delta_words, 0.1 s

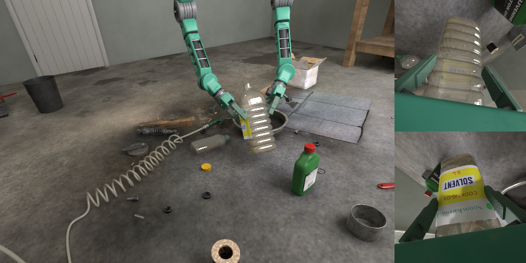R 164 540 1007, 62 68 -39, -11 57 81, 104. L 293 544 1037, -49 67 -56, 10 -60 -79, 104. Base. Camera 772, -5 51 86, 100 9 0

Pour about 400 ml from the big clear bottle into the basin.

R right 24 up 12 away 7 tipnear 6 ccw 1 tipright 2 L right 9 up 14 near 5 tipnear 7 cw 1 tipleft 1 B500500500
